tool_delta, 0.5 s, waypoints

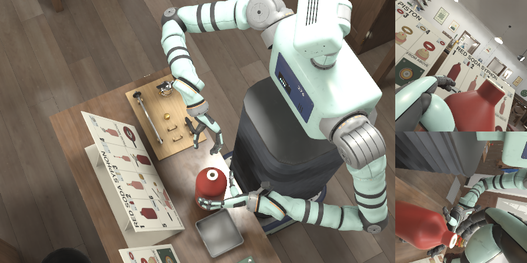R 47 1405 567, -26 68 -68, 96 11 -26, 36, tips 13 16 104, 18 64 105, 4 65 105. L 80 1502 483, -66 9 75, 75 0 66, 81, tips 13 26 94, 18 -105 94, 3 -105 95. Base. Camera 1677, 2 91 40, 100 -2 0

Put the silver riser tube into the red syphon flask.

R639382497501536457501t500498500m500499500 L500500500t500500500i500500500m500500500 B500500500
